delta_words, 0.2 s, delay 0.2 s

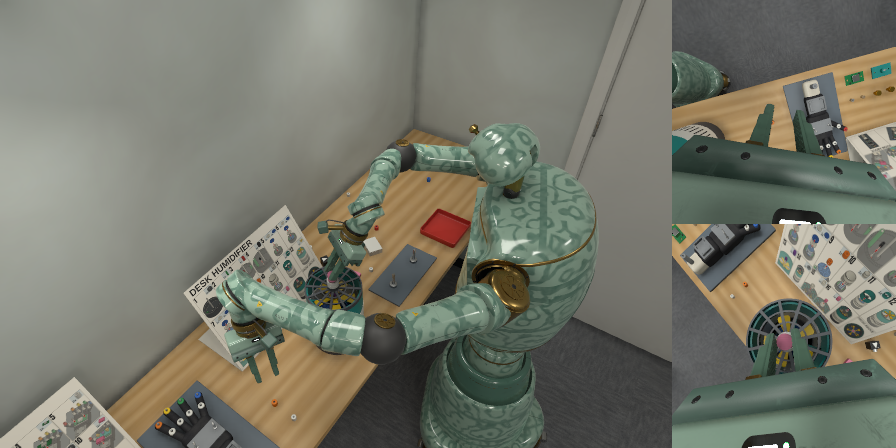R -68 961 814, -46 87 -18, -40 -2 92, 21. L -205 931 513, 13 94 -31, -91 -1 -42, 28. Base. Camera 1251, -4 69 72, 100 6 0

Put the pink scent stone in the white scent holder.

R right 1 down 5 close 21 L right 0 B500500500
